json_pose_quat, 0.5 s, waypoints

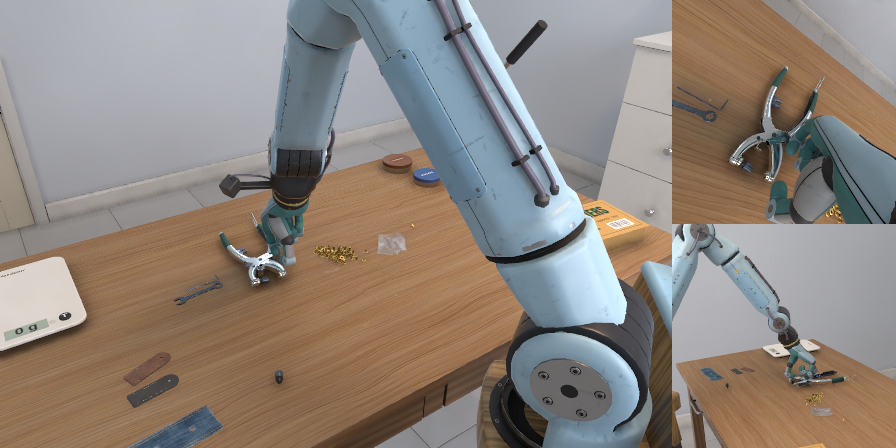R 664 -387 28, -14 19 -97, 57 -79 -24, 22, tips 16 21 106, 17 72 108, 6 44 74, -10 40 66, -22 39 59. Camera 395 399 581, 18 -85 -50, -98 -21 0
{"arm": {"position": [0.664, -0.387, 0.028], "rotation": [0.115, -0.944, -0.307, 0.036], "gripper": 0.022, "thumb": [0.016, 0.021, 0.106], "index": [0.017, 0.072, 0.108], "middle": [0.006, 0.044, 0.074], "ring": [-0.010, 0.040, 0.066], "little": [-0.022, 0.039, 0.059]}}

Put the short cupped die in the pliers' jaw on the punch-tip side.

{"arm": {"position": [0.702, -0.379, 0.022], "rotation": [-0.107, -0.950, -0.292, -0.032], "thumb": [0.016, 0.022, 0.107], "ring": [-0.010, 0.040, 0.065], "little": [-0.021, 0.039, 0.058]}}
